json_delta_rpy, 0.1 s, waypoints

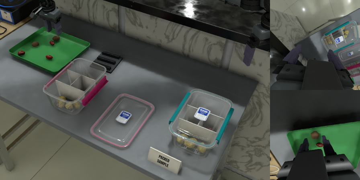R -318 -126 858, -4 6 -100, 75 66 0, 49. L 446 457 1100, 0 0 -100, 0 -100 0, 94. Base. Camera 1132 -232 1778, -68 25 -69, 34 94 1

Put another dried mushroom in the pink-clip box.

{"right": {"position": {"x": -1.2, "y": 2.6, "z": -32.0}, "rotation": {"roll": -0.5, "pitch": -0.3, "yaw": -0.4}, "grip": 0.46}, "left": {"position": {"x": 0.0, "y": 0.6, "z": 0.1}}, "base": {"forward": 0.3, "left": -0.2, "turn_left": 0.0}}
